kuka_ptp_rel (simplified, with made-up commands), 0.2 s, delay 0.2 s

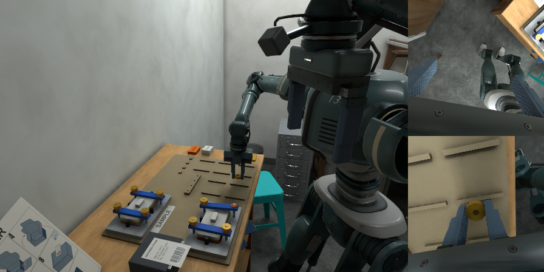R joints 59 84 -96 136 -121 67 -6, 251 -311 57, 0 1 -100, -90 43 1, 25. L joints 151 60 -111 104 -52 115 -133, 331 301 495, 0 0 -100, 0 -100 0, 110. Torso joints 465. Base. Camera 549 628 649, -16 -91 -39, -98 18 -3

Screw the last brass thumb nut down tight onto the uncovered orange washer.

R: PTP_REL {A1 1.75, A2 -5.10, A3 1.52, A4 0.69, A5 1.79, A6 3.76, A7 -16.46}
R: GRIP(23.7)
